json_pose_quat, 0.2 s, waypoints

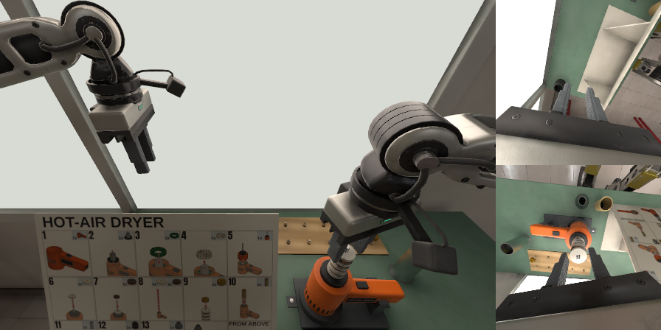R 328 -119 1047, 1 0 -100, -46 89 0, 39. L 400 260 1131, 0 0 -100, -97 -24 0, 28. Base. Head 9 37. Camera 126 14 1358, 79 13 -61, 16 -99 0
{"right": {"position": [0.328, -0.119, 1.047], "rotation": [0.002, -0.237, 0.971, -0.002], "gripper": 0.039}, "left": {"position": [0.400, 0.260, 1.131], "rotation": [0.001, -0.789, 0.615, 0.001], "gripper": 0.028}, "base": [0.000, 0.000, 0.000], "head": [0.163, 0.651]}

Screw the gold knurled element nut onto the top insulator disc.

{"right": {"position": [0.332, -0.122, 1.070], "rotation": [0.002, -0.235, 0.972, -0.002]}, "left": {"rotation": [0.000, -0.789, 0.615, 0.000]}}
